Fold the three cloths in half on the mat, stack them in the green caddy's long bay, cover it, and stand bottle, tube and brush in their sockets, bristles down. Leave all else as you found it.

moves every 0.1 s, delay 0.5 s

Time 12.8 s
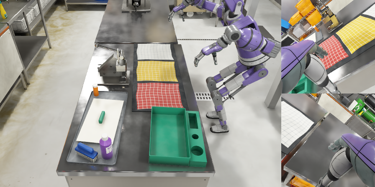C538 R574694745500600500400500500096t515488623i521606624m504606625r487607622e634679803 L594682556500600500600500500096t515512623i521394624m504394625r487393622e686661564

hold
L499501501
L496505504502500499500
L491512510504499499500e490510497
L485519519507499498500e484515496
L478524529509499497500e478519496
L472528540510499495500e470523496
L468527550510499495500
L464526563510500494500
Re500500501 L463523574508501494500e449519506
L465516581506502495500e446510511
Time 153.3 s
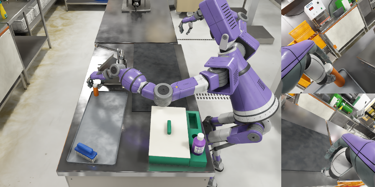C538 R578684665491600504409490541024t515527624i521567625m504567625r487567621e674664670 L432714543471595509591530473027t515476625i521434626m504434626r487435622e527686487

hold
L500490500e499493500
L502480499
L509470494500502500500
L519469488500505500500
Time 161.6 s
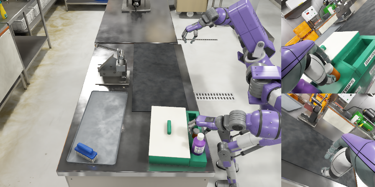C538 R580684629490600501401490510024t515527624i521567625m504567625r487567621e670664664 L568712452476596512586527456039t516480625i521426625m504426625r487430622e671668419

L479482548498498496500t499500500e448493494
L479484549498498496500
L479484548499498496500
L479484549499498496500
L479484549498498496500
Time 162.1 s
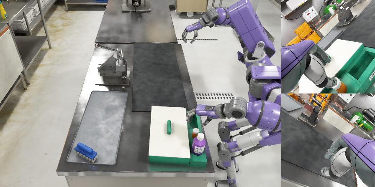C538 R580684629490599501401490510024t515527624i521567625m504567625r487567621e669665664 L564698460479597510587524456046t515484624i521423625m504423625r487423622e661664417

L479484549498498496500
L480485547498498496500e419527542
L487490531
L496496512
hold
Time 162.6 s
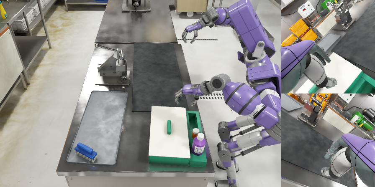C538 R580684629490600501401490510024t515527624i521567625m504567625r487567621e670664664 L553689485487599506590515459046t515484624i521423625m504423625r487422622e623672419

hold
hold
L500500501
Le502497498
Le505490496
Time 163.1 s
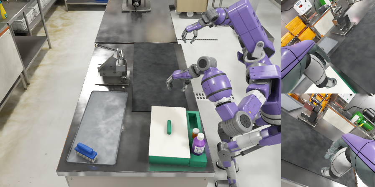C538 R580684629490600501401490510024t515527624i521567625m504567625r487567621e669665664 L547684500491600504591510461046t515484624i521423625m504423625r487422622e601679431

Le508487493
Le507485495
Le507487495
Re501499500 Le507487496
Re500501500 Le507488496
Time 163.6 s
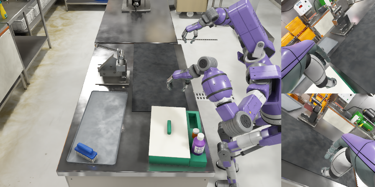C538 R580684629490600501401490510024t515527624i521567625m504567625r487567621e670665664 L547684500491599504591510460046t515484624i521423625m504423625r487422622e602677430

Le507489497
Le506489498
Le506489498
hold
Le504493499
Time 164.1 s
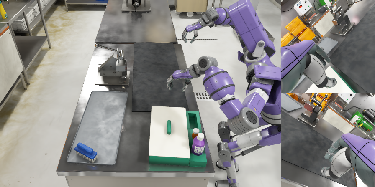C538 R580684629490600501401490510024t515527624i521567625m504567625r487567621e670664664 L547685500491600504591510460046t515484624i521423625m504423625r487422622e605670428

hold
hold
hold
hold
B501501497
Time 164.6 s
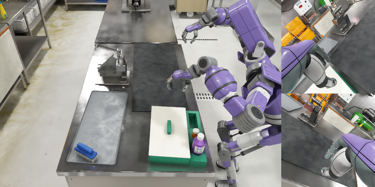C538 R580684629490600501401490510024t515527624i521567625m504567625r487567621e670665664 L547684500491599504591510460046t515484624i521423625m504423625r487422622e608666427

B503506489
B505512476
B508519463
B510524452
B512529443
B514532437
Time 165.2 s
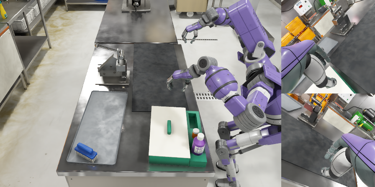C538 R581684629490599501401490511024t515527624i521567625m504567625r487567621e670665663 L546684501491599504591510460046t515484624i521423625m504423625r487422622e606665427

B515534432
B516536429
B516536428
B516534432
B514530438
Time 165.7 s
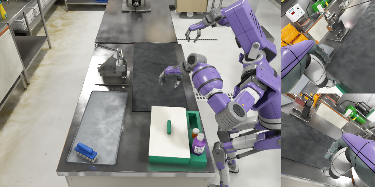C538 R589684634490599502404490526024t515527624i521567625m504567625r487567621e684665653 L535684513491599505584510446046t515484624i521423625m504423625r487422622e580665431

B512527445
B510522455
B507517466
B504511478
B502505490
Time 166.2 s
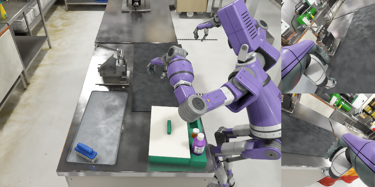C538 R603684639491599505414490549024t515527624i521567625m504567625r487567621e700665634 L520684535493599507567510427046t515484624i521423625m504423625r487422622e544665445

hold
hold
hold
hold
L489503484500492500500
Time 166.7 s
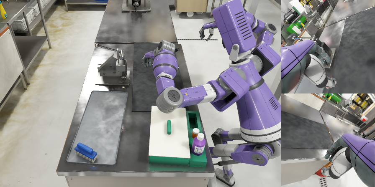C538 R611684641492600506421490560024t515527624i521567625m504567625r487567621e706665624 L515685549494600508557510419046t515484624i521423625m504423625r487422622e529665454

L479506469500485500500
L474507461500481501500
L474507460500480501500
L475508462500481501500
L475508462500481500500
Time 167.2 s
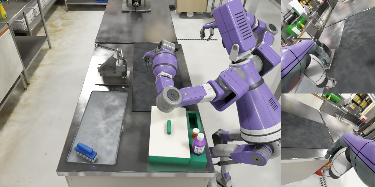C538 R611684641492600506421490560024t515527624i521567625m504567625r487567621e705665624 L515684548494599508558510419046t515484624i521423625m504423625r487422622e530666453

L474507462499481500500
L474507462499481501500
L474507463499481501500
L474507462500480501500
L474507462500481501500
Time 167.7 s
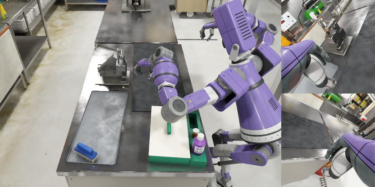C538 R611684641492599506421490560024t515527624i521567625m504567625r487567621e705665624 L502688528491599506581511443046t515484624i521423625m504423625r487422622e537672441

Re500499500 L474508461500480501500e508508492
L474508461499481501500
L474507462499481501500
L474508461499481501500
L474507462500481501500
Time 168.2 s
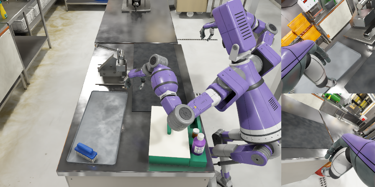C538 R611684641492599506421490560024t515527624i521567625m504567625r487567621e705665624 L489692508489599502596512475046t515484624i521423625m504423625r487422622e543676434

L474507463500481501500
L473507462500480501500
L474508462500480501500
L474507462500480501500
L474507463499481501500
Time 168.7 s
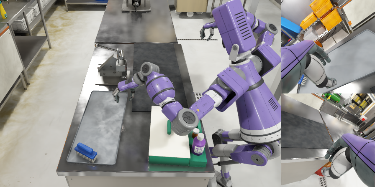C538 R611684641492599506421490560024t515527624i521567625m504567625r487567621e706664624 L474696485488599497599513512046t515484624i521423625m504423625r487422622e546678432

L473507462499481501500
L474507462499481501500
L474507463500481501500
L473507462500481501500
L473508462499481501500
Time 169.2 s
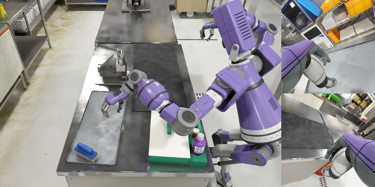C538 R611684641492599506421490560024t515527624i521567625m504567625r487567621e706664624 L462700467488599494590513542046t515484624i521423625m504423625r487422622e544677433

L473508462499481501500
Re500500499 L475507466499482501500e481491528
L483504478500488502500
hold
L499500499499500501500
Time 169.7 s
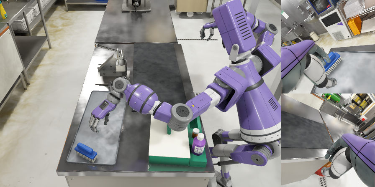C538 R611684641492599506421490560024t515527624i521567625m504567625r487567621e706664624 L449703447491599490570514570046t515484624i521423625m504423625r487422622e538675440

hold
L498501499
L491508492500501500500
L485516485
L487519487500501500500
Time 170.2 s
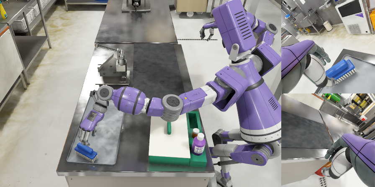C538 R611684641492599506421490560024t515527624i521567625m504567625r487567621e706664624 L441706435492599488554514583046t515484624i521423625m504423625r487422622e532672448

L493519493
L498518498
L500516500
L500511500
L500504500
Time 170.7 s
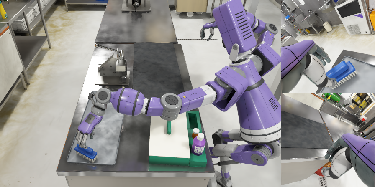C538 R611684641492599506421490560024t515527624i521567625m504567625r487567621e706664624 L437710430492599488555515583046t515484624i521423625m504423625r487422622e530673453

hold
hold
hold
Lt500497500i500502500m500502500r500503500
Lt500495500i500505500m500505500r500505500
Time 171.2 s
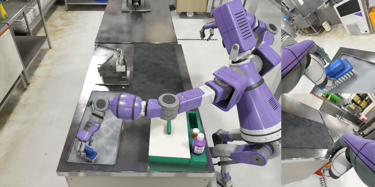C538 R611684641492600506421490560024t515527624i521567625m504567625r487567621e706664624 L436718430492599488555515582046t515484624i521423625m504423625r487422622e530674452

Lt500495500r500505500
Lt500495500i500505500m500504500r500505500
Lt500496500i500504500m500504500r500505500
Lt500496500i500504500m500504500r500505500
Lt500495500i500504500m500504500r500505500
Lt500495500i500504500m500504500r500505500
Lt500495500i500504500m500504500r500505500
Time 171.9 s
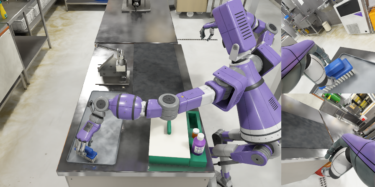C538 R611684641492600506421490560024t515527624i521567625m504567625r487567621e706664624 L436717430492599488555515582037t515479625i521427625m504427625r487427622e530674452

Lt500495500i500504500m500504500r500505500
Lt500495500i500505500m500504500r500505500
Lt500500499i500499500m500504500r500501500
Lt500500499i500499500m500502500
Lt501489497i500505498r500502499
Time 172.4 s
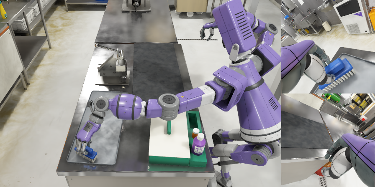C538 R611684641492600506421490560024t515527624i521567625m504567625r487567621e706664624 L436717430492599488555515582023t515472625i521434625m504434625r487435622e530674452

Lt501481495i499510497m500502498r500503499
Lt502477493i499512497m500504498
Lm500505498r501504499
Li500513496
Lm501506498
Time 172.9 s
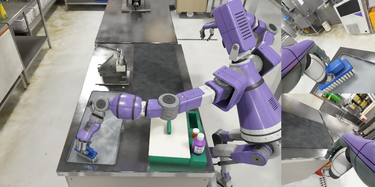C538 R611684641492600506421490560024t515527624i521567625m504567625r487567621e706664624 L436717430492599488555515582020t515472624i521435625m504438625r487438622e530674452

Lt501480493
hold
L500498500
L500490500
L500480502500501500500
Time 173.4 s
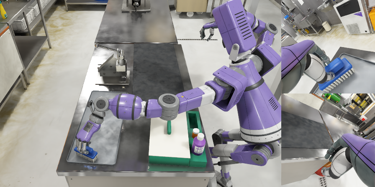C538 R611684641492600506421490560024t515527624i521567625m504567625r487567621e706664624 L436717430492599488555515582017t516469624i521436626m504437625r488439622e530674452

L501471511500504500500
L502468522500507500500
L503473536500511500500
L504482546500514500500
L504487551500516500500
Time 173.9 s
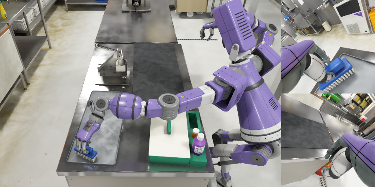C538 R611684641492600506421490560024t515527624i521567625m504567625r487567621e706664624 L436714430492599488555515582017t516469624i522436625m504438625r488439622e530673452

L505488552500517500500
L508489552500517499500
L512491550500516499500
L518493549500515500500t499480493m500505498
L524494547501515500500
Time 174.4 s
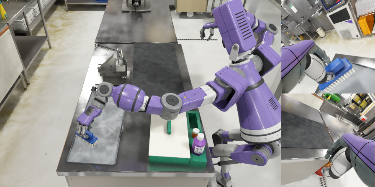C538 R611684641492600506421490560024t515527624i521567625m504567625r487567621e706664624 L437702446489599489569515571017t516469624i522437625m504438625r488439622e531672449

L529496545501515499500
L532498543501515499500
L533499541500514499500
L534499541500514499500
L533499540501513499500
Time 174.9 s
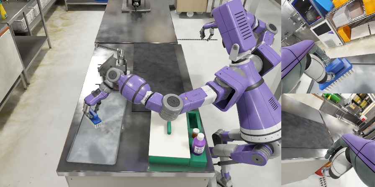C538 R611684641492600506421490560024t515527624i521567625m504567625r487567621e706664624 L443697472486599492586516548017t516469624i522437625m504438625r488439622e533672447

L534499542501513499500
Re500500499 L534499542500514499500e498495504
L535499543500514499500e497495507
L533498541501513500500e496495508
L534499541500514499500e495495511
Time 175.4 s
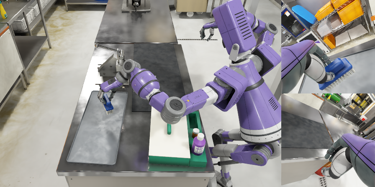C538 R611684641492600506421490560024t515527624i521567625m504567625r487567621e706664624 L459696495485599495596515525017t516469624i522437625m504438625r488439622e534673445

L533498541500514499500e493493513
L532498539500513499500
L520499525501508499500
L508500509
hold
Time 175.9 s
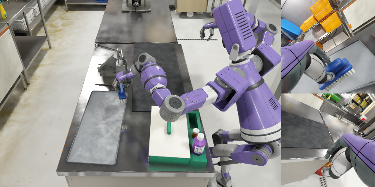C538 R611684641492600506421490560024t515527624i521567625m504567625r487567621e705665624 L476696517484599500599516501017t516469624i522437625m504438625r488439622e532671448

L499500499500500500500
hold
B495498500
B487496500
B477493500
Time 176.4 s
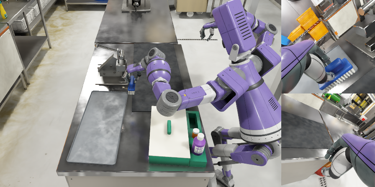C538 R611684641492599506421490560024t515527624i521567625m504567625r487567621e705665624 L487695530486599502598515487017t516469624i522437625m504438625r488439622e530669452

L503497499 B467491500
B458488500
B451486499
B445484499
B439483499
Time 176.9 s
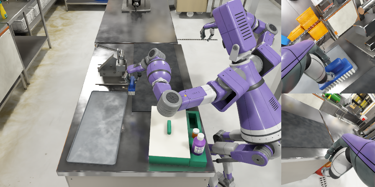C538 R615685639492600506421490560024t515527624i521567625m504567625r487567621e710665622 L490695527486599502598514487017t516469624i522437625m504438625r488439622e534669450

B434482500
B432481499
L501499499 B431480499
B430480499
B431480500
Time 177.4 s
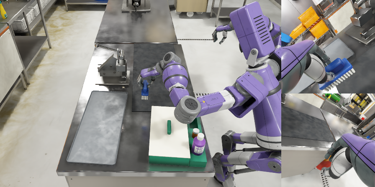C538 R636684627492600506421490560024t515527624i521567625m504567625r487567621e733665609 L511695516486599502598514486017t516469624i522437625m504438625r488439622e557669437

B434481500
B439483499
B444484499
B450486499
B458488500
